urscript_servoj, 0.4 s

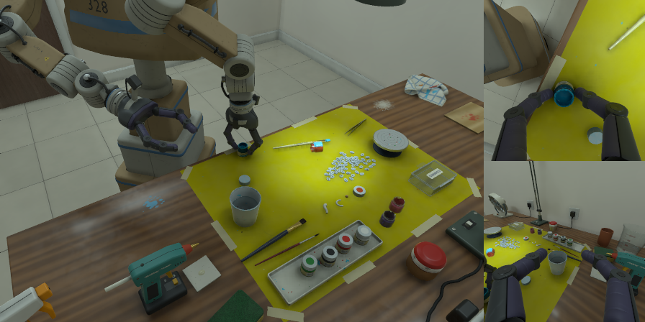R joints 67 -12 -94 63 -2 -3 157, 425 282 962, 26 94 -21, 97 -26 1, 52, tips 0 -34 146, 0 34 146. L joints 97 -17 132 131 52 -17 61, 214 369 774, -8 2 -100, 26 96 0, 32, tips 0 24 146, 0 -25 147. Torso joints 474. Camera 923 525 1396, -71 -16 -68, -23 97 1
servoj([1.1701, -0.2069, -1.6357, 1.0995, -0.0278, -0.0602, 2.7471]) # right
rq_move(151) # right
set_thumb([0.000, -0.034, 0.146]) # right
set_index([0.000, 0.034, 0.146]) # right
servoj([1.6915, -0.3010, 2.3038, 2.2841, 0.9008, -0.2925, 1.0602]) # left
rq_move(190) # left
set_thumb([0.000, 0.024, 0.146]) # left
set_index([0.000, -0.025, 0.147]) # left
set_torso([0.474])

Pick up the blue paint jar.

rq_move(150) # right
set_thumb([0.000, -0.035, 0.146]) # right
rq_move(233) # left
set_thumb([0.000, 0.018, 0.146]) # left
set_index([0.000, -0.017, 0.146]) # left
